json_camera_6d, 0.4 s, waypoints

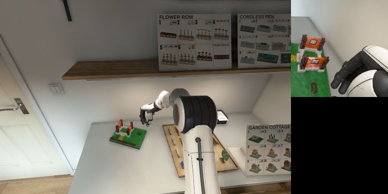R 4 190 985, -6 88 47, -61 -41 68, 15, tips 21 49 176, 33 85 179, 9 84 178, -14 58 93, -30 55 84. Base. Camera 823, 0 -84 -54
{"arm": {"position": [0.004, 0.190, 0.985], "rotation": [-0.793, 0.241, -0.559, -0.606, -0.410, 0.682], "gripper": 0.015, "thumb": [0.021, 0.049, 0.176], "index": [0.033, 0.085, 0.179], "middle": [0.009, 0.084, 0.178], "ring": [-0.014, 0.058, 0.093], "little": [-0.030, 0.055, 0.084]}, "base": [0.000, 0.000, 0.000]}

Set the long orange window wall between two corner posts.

{"arm": {"position": [0.078, 0.193, 0.980], "rotation": [-0.976, 0.064, -0.206, -0.215, -0.403, 0.890], "gripper": 0.016, "thumb": [0.021, 0.048, 0.176], "index": [0.033, 0.084, 0.179], "middle": [0.009, 0.084, 0.178], "ring": [-0.014, 0.058, 0.093], "little": [-0.030, 0.055, 0.084]}, "base": [0.000, 0.000, 0.000]}
